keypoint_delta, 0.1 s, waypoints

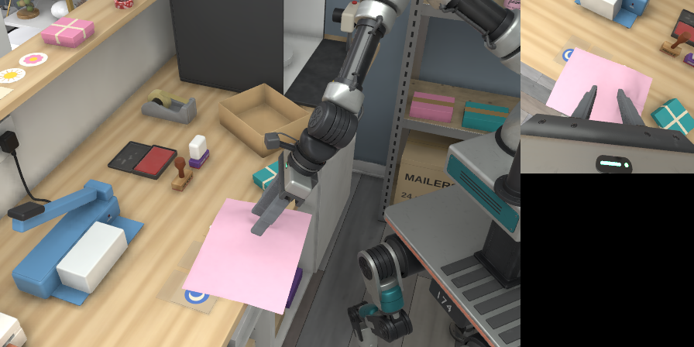R -23 841 847, -52 86 -2, 2 3 100, 49. Camera 1772, -2 65 76, 100 2 0

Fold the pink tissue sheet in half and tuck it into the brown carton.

R488494463509515535544510530
